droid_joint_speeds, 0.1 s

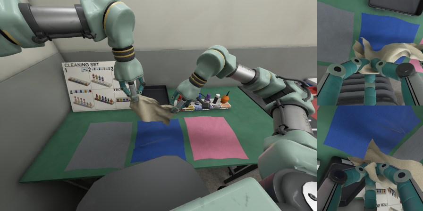R joints 85 60 -65 125 -107 100 133, 412 -197 162, 11 42 -90, 12 89 43, 1, tips 0 -8 147, 8 6 147, -6 4 148. L joints 120 9 -97 90 -92 104 -17, 444 -37 245, 0 -6 -100, 46 -89 5, 1, tips 0 9 146, 7 -5 145, -7 -5 144. Torso joints 265. Base. Head -17 43. Camera 105 -27 506, 70 -22 -68, -30 -96 0

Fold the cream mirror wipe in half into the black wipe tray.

[0.38, -0.25, -0.31, -0.11, -0.27, 0.53, -0.13, 0.73, 0.000, 0.000, 0.000, 0.000, 0.000, 0.000, 0.000, 0.000, 0.000, -0.06, -0.01, -0.06, 0.09, -0.06, -0.02, 0.57, 1.00, 0.000, 0.000, 0.000, 0.000, 0.000, 0.000, 0.000, 0.000, 0.000, 0.000, 0.000, 0.000, 0.00, 0.00, 0.00]
